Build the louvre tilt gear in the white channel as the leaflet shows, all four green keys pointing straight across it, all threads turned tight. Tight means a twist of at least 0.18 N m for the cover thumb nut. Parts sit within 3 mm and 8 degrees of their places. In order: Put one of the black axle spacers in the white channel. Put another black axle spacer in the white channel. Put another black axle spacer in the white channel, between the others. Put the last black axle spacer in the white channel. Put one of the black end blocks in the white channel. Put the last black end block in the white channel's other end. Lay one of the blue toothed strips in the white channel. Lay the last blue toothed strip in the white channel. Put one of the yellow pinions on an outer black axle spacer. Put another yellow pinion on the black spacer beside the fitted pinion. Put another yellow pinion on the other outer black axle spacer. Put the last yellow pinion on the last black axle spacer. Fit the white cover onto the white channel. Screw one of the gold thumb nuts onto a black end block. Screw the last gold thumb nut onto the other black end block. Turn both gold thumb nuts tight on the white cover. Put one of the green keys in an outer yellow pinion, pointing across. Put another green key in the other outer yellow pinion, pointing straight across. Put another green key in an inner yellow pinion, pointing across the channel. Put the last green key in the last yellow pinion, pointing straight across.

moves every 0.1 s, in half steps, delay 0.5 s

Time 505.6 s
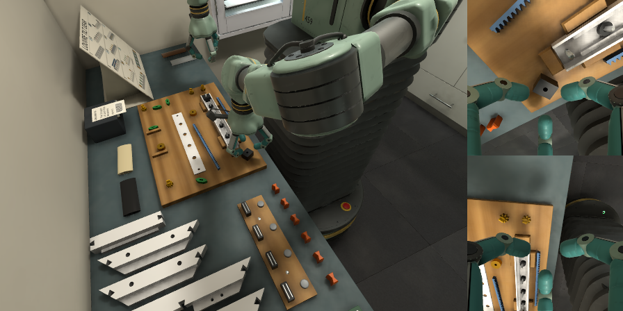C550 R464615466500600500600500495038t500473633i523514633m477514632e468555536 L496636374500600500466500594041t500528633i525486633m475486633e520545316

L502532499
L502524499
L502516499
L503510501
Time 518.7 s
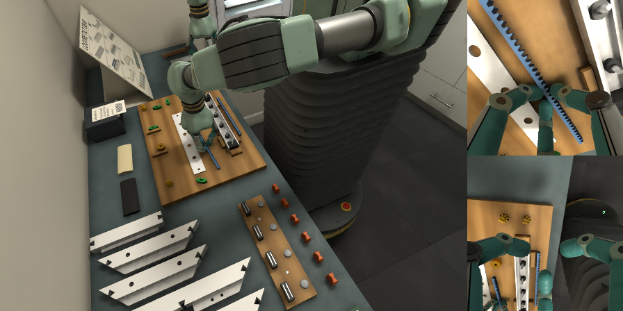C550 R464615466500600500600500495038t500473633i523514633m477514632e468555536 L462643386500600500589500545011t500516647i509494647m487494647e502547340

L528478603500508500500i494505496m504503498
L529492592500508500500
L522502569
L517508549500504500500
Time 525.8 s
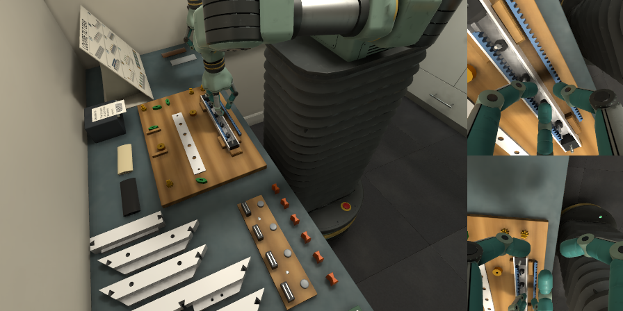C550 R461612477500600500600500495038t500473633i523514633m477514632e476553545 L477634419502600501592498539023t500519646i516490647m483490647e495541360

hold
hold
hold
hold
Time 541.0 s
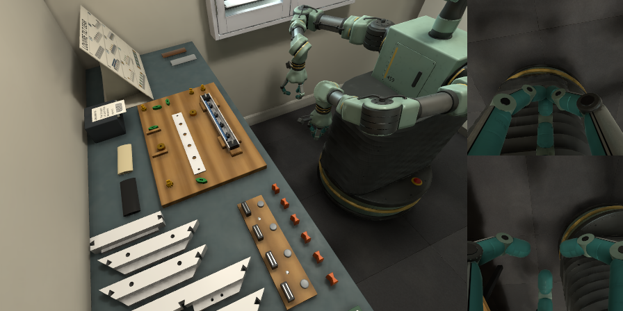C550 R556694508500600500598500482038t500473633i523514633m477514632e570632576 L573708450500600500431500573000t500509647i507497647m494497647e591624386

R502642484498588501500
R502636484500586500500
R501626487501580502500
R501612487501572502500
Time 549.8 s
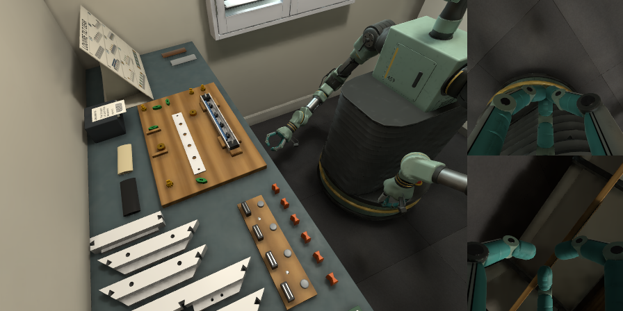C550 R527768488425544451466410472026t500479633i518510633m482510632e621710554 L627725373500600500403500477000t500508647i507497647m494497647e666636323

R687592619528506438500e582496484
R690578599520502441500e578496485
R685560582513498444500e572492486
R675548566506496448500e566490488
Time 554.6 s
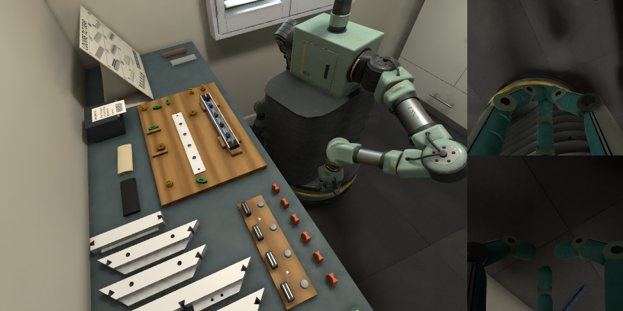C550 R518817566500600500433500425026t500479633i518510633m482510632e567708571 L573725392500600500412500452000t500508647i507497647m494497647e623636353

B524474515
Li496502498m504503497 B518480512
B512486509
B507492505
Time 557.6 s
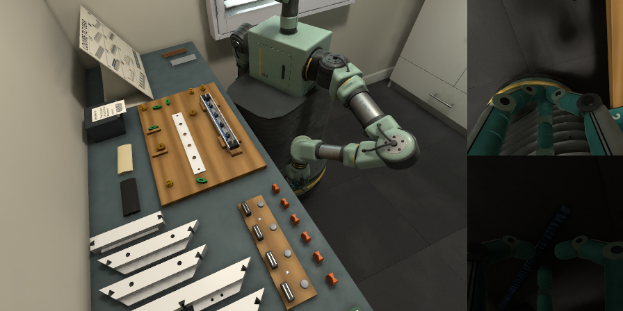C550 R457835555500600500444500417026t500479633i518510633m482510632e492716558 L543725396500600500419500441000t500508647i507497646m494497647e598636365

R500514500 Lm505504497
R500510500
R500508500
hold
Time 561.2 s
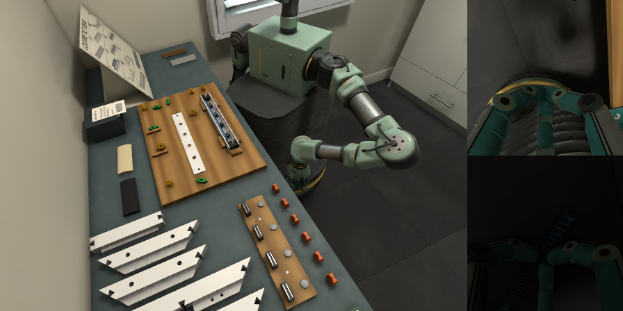C550 R457842555500600500444500417009t500484632i508506631m492506631e481717549 L543725396500600500419500441000t500509647i507498646m494497647e598636365

R510476503
R508476503
R507478506 Li495503497
R506482504
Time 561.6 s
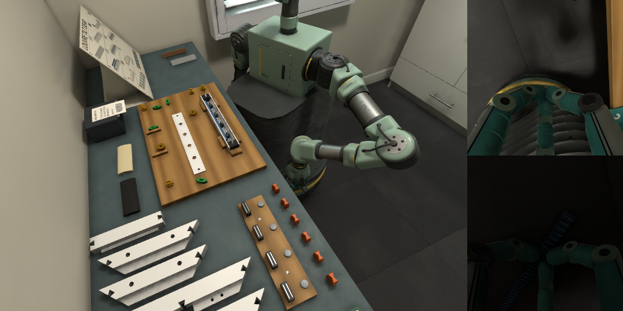C550 R458841554500600500444500417009t500484632i508506631m492506631e485717551 L543725396500600500419500441000t500509647i507498646m494497647e598636365

R503488503t500504498i497497497m502499499
Li496503498
hold
Rt500503498i499497498m501500499 Lm505503498
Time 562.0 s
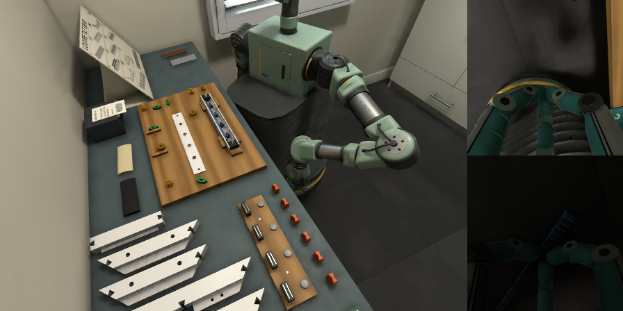C550 R460838554500600500444500417009t500484632i509506631m491506631e492716556 L543725396500600500419500441000t500509647i507498646m494497647e598636365

Rt500503499i499497499m501500500
Rt500501500i499499500m501500500
Rt500502502i499500503m501500503 Lm505503497
Rt500503502i498500503m502499502
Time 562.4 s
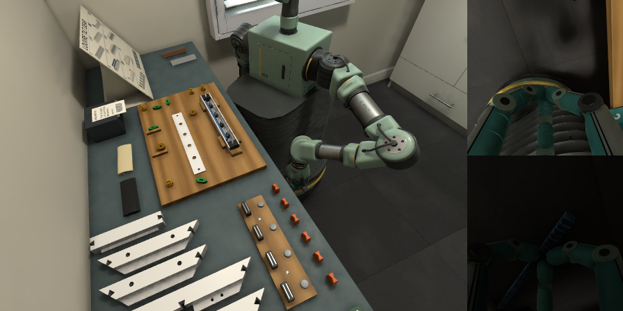C550 R460835555500600500444500417008t500484632i508506631m492505630e495716559 L543725396500600500419500441000t500509647i507498646m494497647e598636365

Rt500503502i497499502m503498502
Rt500504500i496498500m504498500
R499498498500502500500t500492500i509505499m491505499
R500498494500506500500t500488500i512507499m488507499
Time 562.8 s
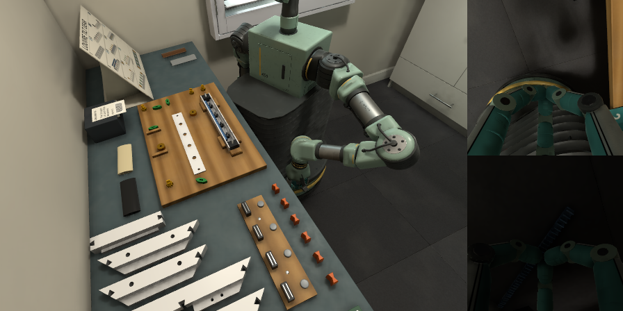C550 R460835555500600500444500417004t500487631i507504630m493504630e495716559 L543725396500600500419500441000t500509647i507498646m494497647e598636365

Ri511507499
R500500494500506500500t500495500m494504500
hold
R499504498
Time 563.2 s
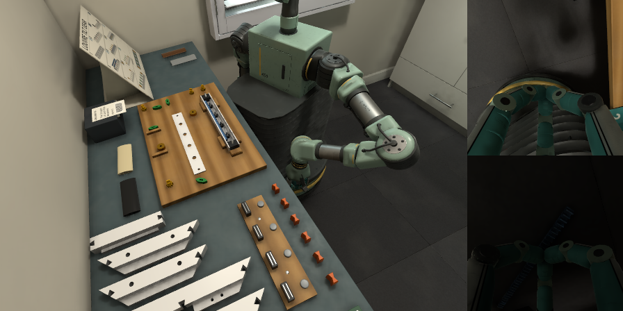C550 R460835555500600500444500417000t500490633i507503634m493504634e495716559 L543725396500600500419500441000t500509647i507498646m494497647e598636365

R500504500
R500506500
R500508500
R500510500
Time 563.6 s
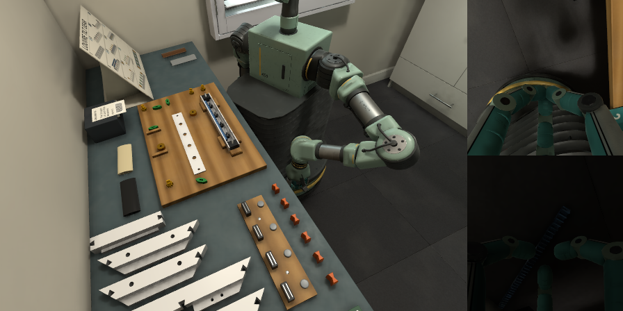C550 R460835554500600500441500419026t500479633i518510632m482510633e496716558 L543725396500600500419500441000t500509647i507498646m494497647e598636365

R500514500
R500518500
R500518500
R500518500
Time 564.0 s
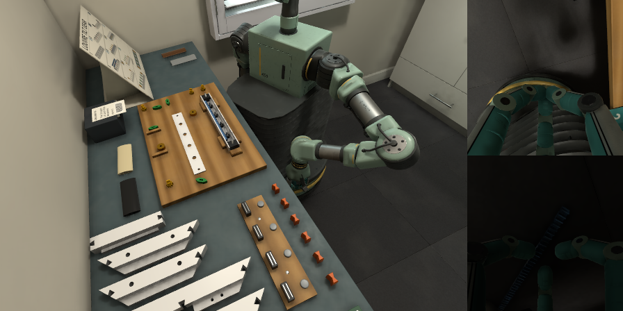C550 R460836554500600500441500420026t500479633i518511633m482511633e495716557 L543725396500600500419500441000t500509647i507498646m494497647e598636365

R498514501
R498510501
R498506501
R501504502
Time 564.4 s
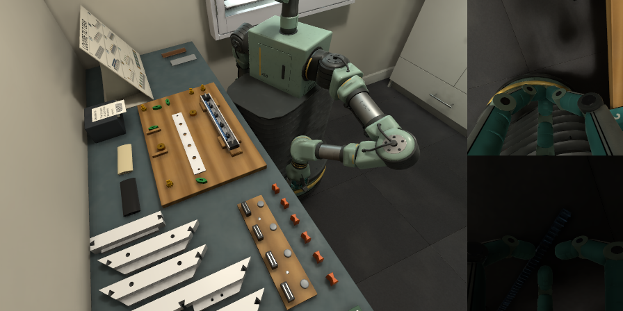C550 R460839554500600500441500420026t500479633i518511633m482511633e492717555 L543725396500600500419500441000t500509647i507498646m494497647e598636365

hold
hold
R500500500
hold
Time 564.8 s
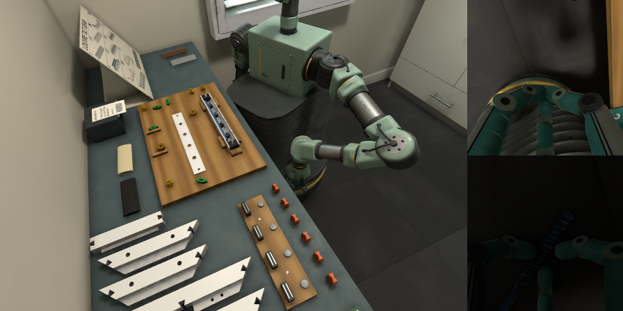C550 R460841554500600500441500420026t500479633i518511633m482511633e487717552 L543725396500600500419500441000t500509647i507498646m494497647e598636365

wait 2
Rt500505500i497498500m503498500
Ri496498500m504497500
Rt500505500
Rt500504500i496498500m504497500
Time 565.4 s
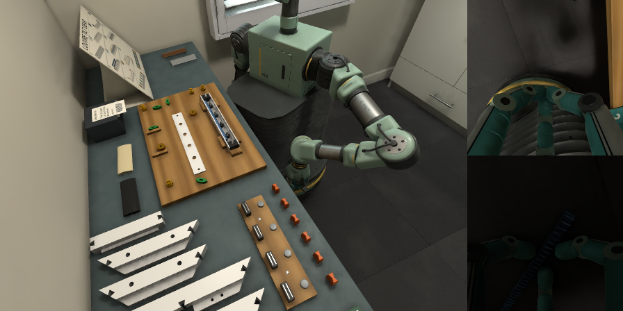C550 R460842554500600500441500420026t500479632i518511632m482511632e485717550 L543725396500600500419500441000t500509647i507498646m494497647e598636365

Rt500504500i496498500m504498500
Rt500499500i496498500m504498500
Ri496497500m504497500
Ri496497500m504497500
Ri501500500m504497500
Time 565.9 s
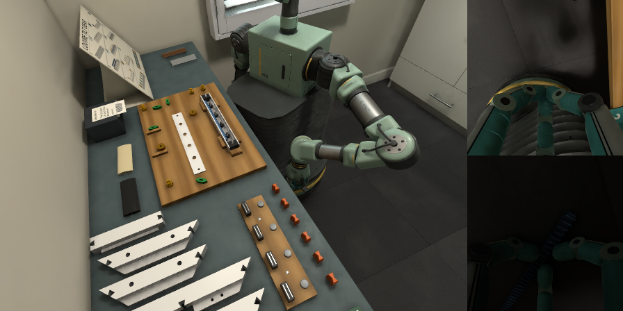C550 R460842554500600500441500420019t500484632i516509632m485509632e485717550 L543725396500600500419500441000t500509647i507498646m494497647e598636365

Ri499500500m501500500
Rt500503499i497498498m503499498
Rt500504498i496498497m503498497
hold
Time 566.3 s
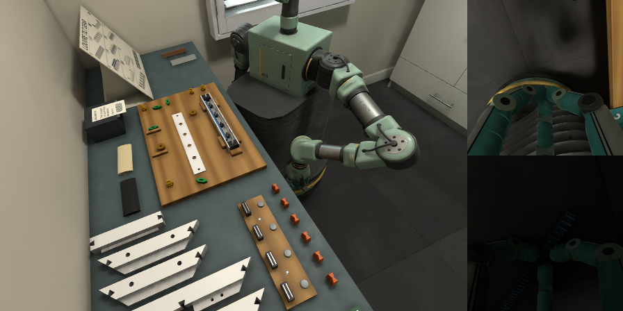C550 R460842554500600500441500420014t500483633i512507633m488507633e485717550 L543725396500600500419500441000t500509647i507498646m494497647e598636365

Ri497498498
Ri498497499
Ri499497500m502497499
hold
hold
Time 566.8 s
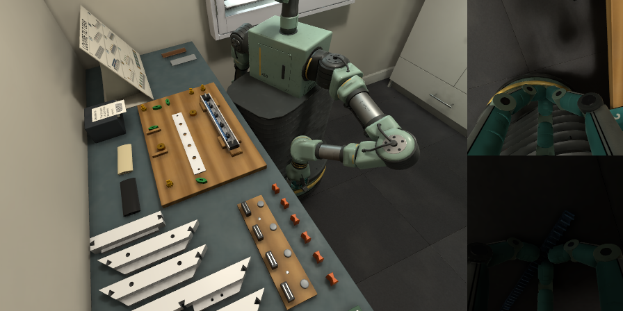C550 R460842554500600500441500420011t500484632i510506632m490507632e485717550 L543725396500600500419500441000t500509647i507498646m494497647e598636365

hold
R502498499
R502496499
R500494500
Ri500497499m500497499
R498494501
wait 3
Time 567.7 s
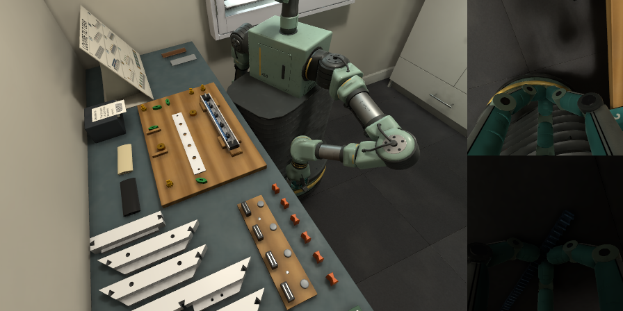C550 R460842554500600500441500420009t500484632i509506632m491506632e486717551 L543725396500600500419500441000t500509647i507498646m494497647e598636365

hold
B498504500
B494513500
B488527500
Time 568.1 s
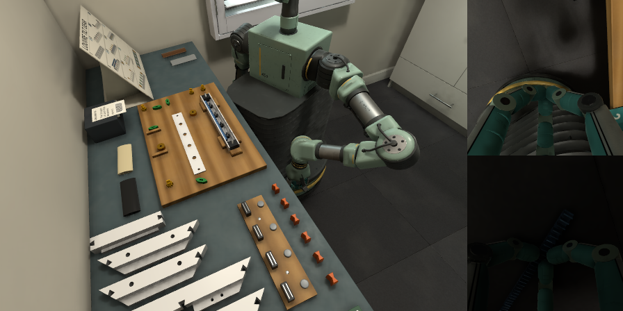C550 R460841554500600500441500420009t500484632i509506632m491506632e487717552 L543725396500600500419500441000t500509647i507498646m494497647e598636365

B482540500
B478549499
B476553499
B477552499
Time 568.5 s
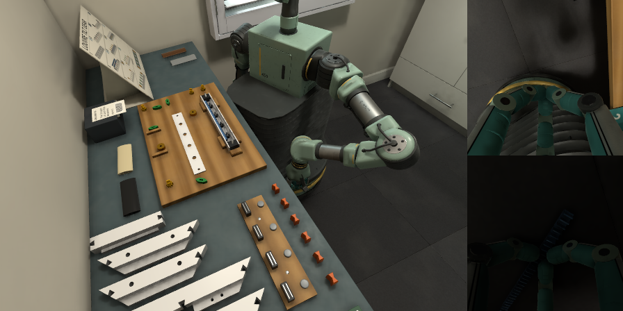C550 R461841554500600500441500420009t500484632i509506632m491506632e488717552 L544725396500600500419500441000t500509647i507498646m494497647e599636365

B480546500
B484536500
B490522500
B496509500
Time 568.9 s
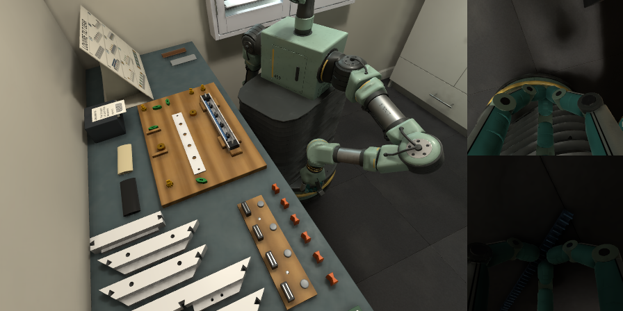C550 R474841549500600500441500420009t500484632i509506632m491506632e504717546 L556725392500600500419500441000t500509647i507498646m494497647e614636359

hold
hold
hold
hold
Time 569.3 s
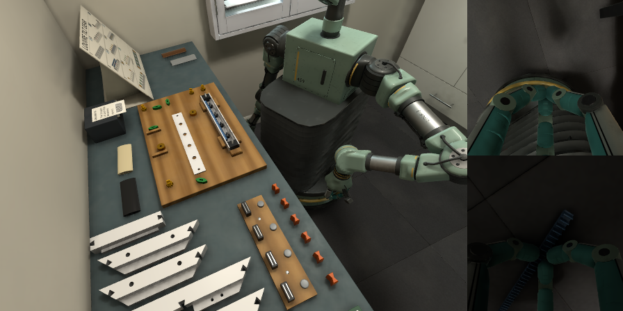C550 R497840541500600500440500420009t500484632i509506632m491506632e524717538 L580726383499600500419500441000t500509647i507498646m494497647e634636351

hold
hold
R500498500500498500500
R503498503500488500500
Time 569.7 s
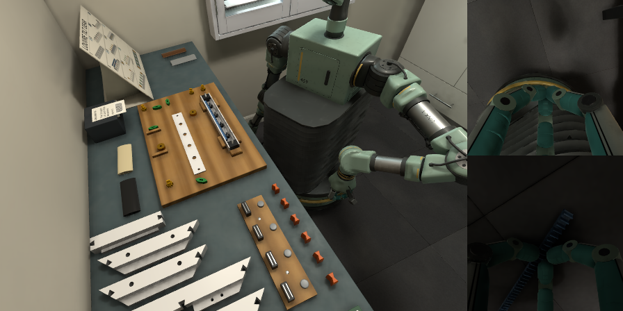C550 R499841540500600500440500420009t500484632i509506632m491506632e526717537 L581725382500600500419500441000t500509647i507498646m494497647e636636350

R508498503500474500500
R514498508500458500500
R518498508500444500500
R523500510500430500500
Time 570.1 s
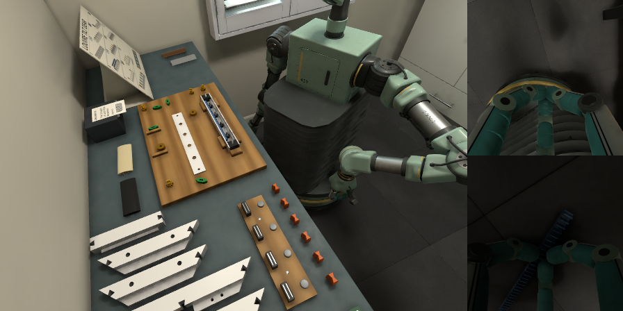C550 R499841540500600500440500420009t500484632i509506632m491506632e526717538 L582725382500600500419500441000t500509647i507498646m494497647e637636351

R525500510498422501500i498498498m502498498
R528500513498414501500
R528498513500410500500
R528498513500410500500
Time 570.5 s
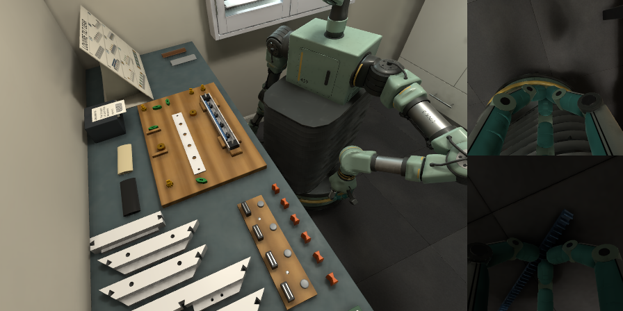C550 R501841540500600500453500412009t500484632i509506632m491506632e527717539 L582725382500600500419500441000t500509647i507498646m494497647e637636351

R528498513500412500500t500503499m502499499
R526498512500418500500i500499500
R524498512500426500500i501499501m501499500
R523500510500438500500t500502499
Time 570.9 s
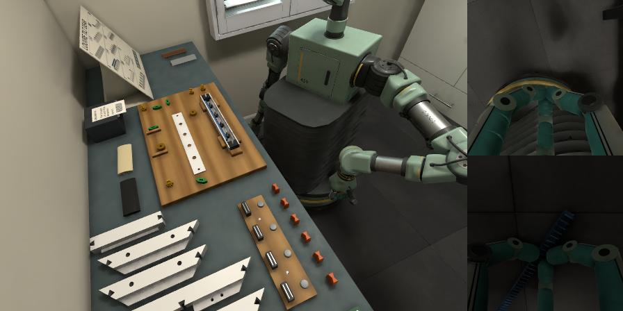C550 R504841542500600500494500400008t500484632i508506631m492505631e528716542 L582725382500600500419500441000t500509647i507498646m494497647e637636351

R518500508500450500500
R510500505500466500500
Rm502499498
Rt500503498i501497500m503499498
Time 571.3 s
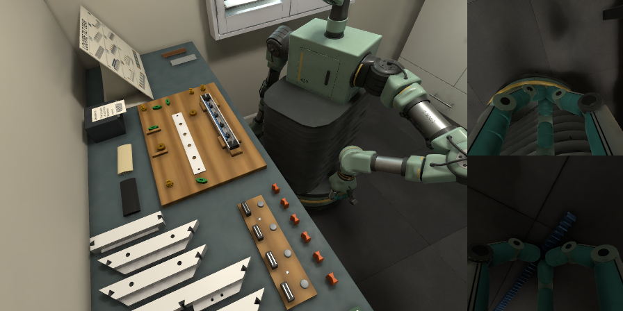C550 R509841544500600500541500409007t500485632i507505630m492505631e529715546 L582725382500600500419500441000t500509647i507498646m494497647e637636351

hold
hold
Rt500502499i501498501m502499499
Rt500501499i500499500m501500499
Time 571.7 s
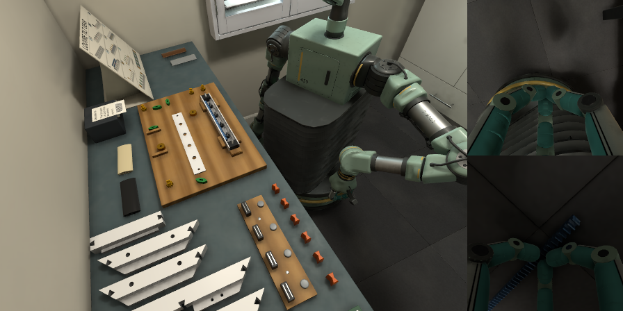C550 R511841546500600500564500423007t500485632i506506630m491505632e529714548 L582725382500600500419500441000t500509647i507498646m494497647e637636351

Rt500499500i501500500m499500500
Rt500498500i502501500m498501500 Lt500495498
Rt500496500i504502500m497502500
Rt500495500i505503500m496503500
Rt500495500i509504501m492505500
Ri509503502m493504501
R500498500m494503501 Lt500496498
hold
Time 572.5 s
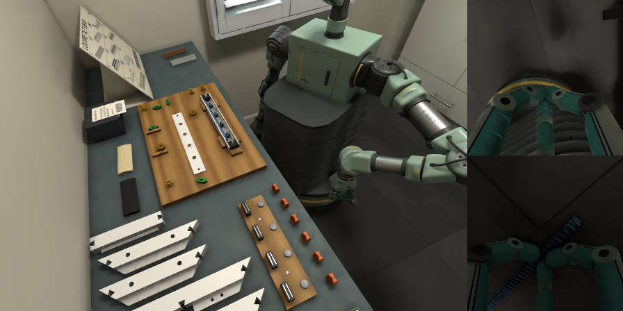C550 R511841546500600500565500424009t500483632i507507630m490505632e529714548 L582725382500600500419500441000t500509647i507498646m494497647e637636351

Ri502500501
hold
R500498500500502500500
R500496500500510500500
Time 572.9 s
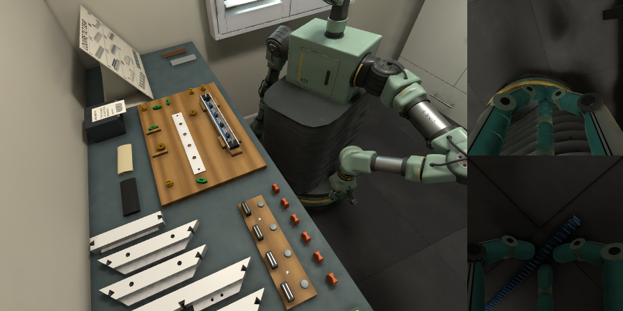C550 R511841545500600500565500424025t500478632i516511631m483510632e529714548 L582725382500600500419500441000t500508647i507498647m494497647e637636351

R497494499498518501500
R492490495498526501500
R484488491500528500500
R472488483500522500500
R462490478
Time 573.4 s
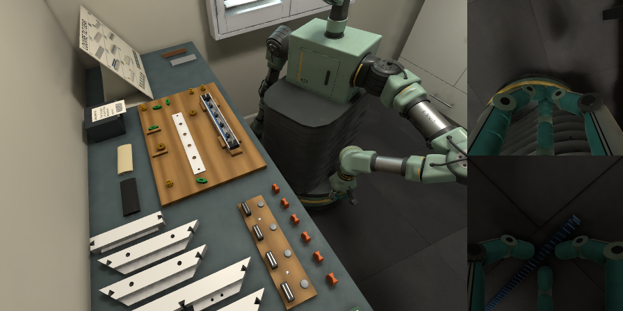C550 R511841546500600500564500423028t500477632i519511632m481511632e529714548 L582725382500600500419500441000t500509647i507498647m494497647e637636351

R453492473
R451496474
R459504477
R469508482
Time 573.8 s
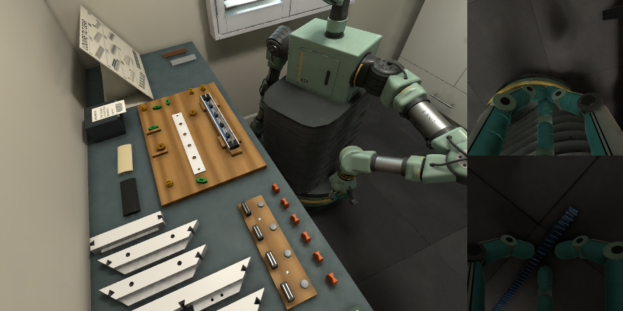C550 R510839545500600500554500416028t500477632i519511632m481511632e530714550 L582725382500600500419500441000t500509647i507498647m494497647e637636351

R481512490
R491510493
R495510498
hold
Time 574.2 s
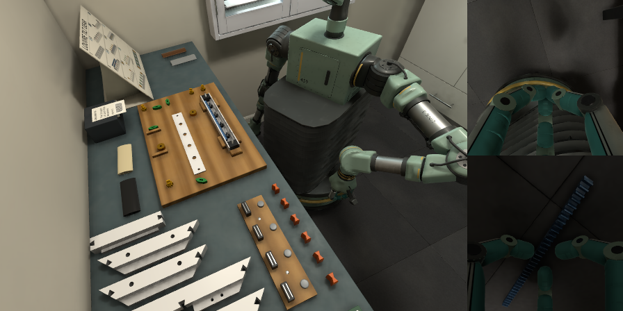C550 R503839540500600500551500414028t500477632i519511632m481511632e528714548 L582725382500600500419500441000t500509647i507498647m494497647e637636351

R500504500
hold
R500500500
hold
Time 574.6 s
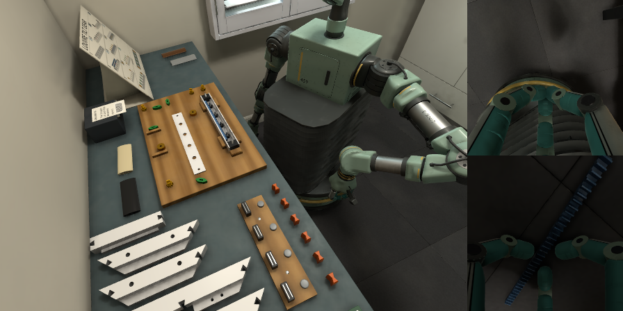C550 R500840539500600500551500414028t500477632i519511632m481511632e523715543 L582725382500600500419500441000t500509647i507498647m494497647e637636351

hold
hold
R499500503
R497500503
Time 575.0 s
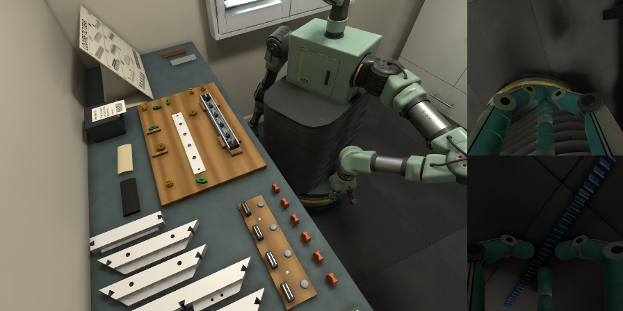C550 R500841539500600500551500414028t500477632i519511632m481511632e522716541 L582725382500600500419500441000t500509647i507498647m494497647e637636351

R498500505
R498498505
R497496508
R495492508
R495490510
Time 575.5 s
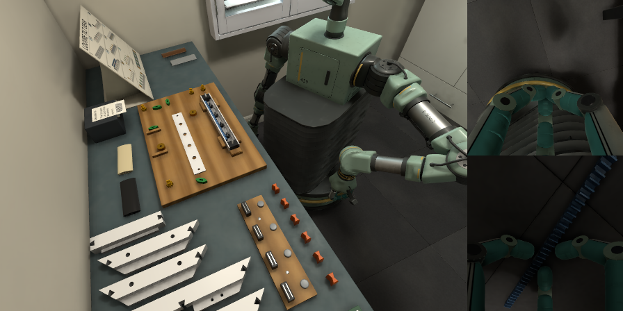C550 R500841539500600500551500414028t500477632i519511632m481511632e522716540 L582725382500600500419500441000t500509647i507498647m494497647e637636351

R493490511
R493490511
R493492511
R495492510
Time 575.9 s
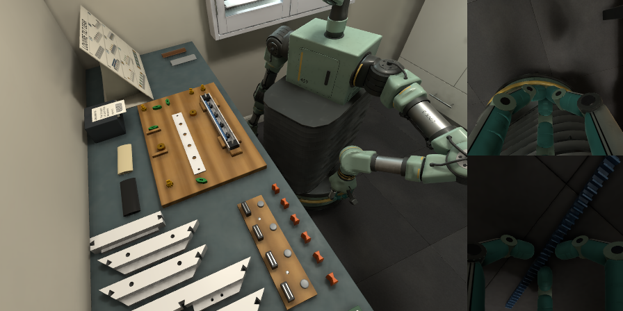C550 R499841539500600500551500414028t500477632i519511632m481511632e521716540 L582725382500600500419500441000t500509647i507498647m494497647e637636351

R495492508
R498492505
hold
hold
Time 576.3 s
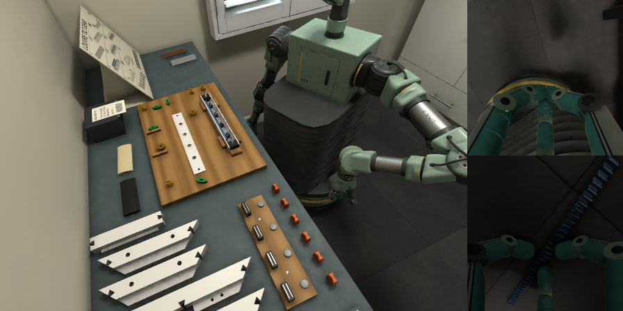C550 R498840541500600500551500414028t500477632i519511632m481511632e521715543 L582725382500600500419500441000t500509647i507498647m494497647e637636351

R500498500
hold
hold
R500492500
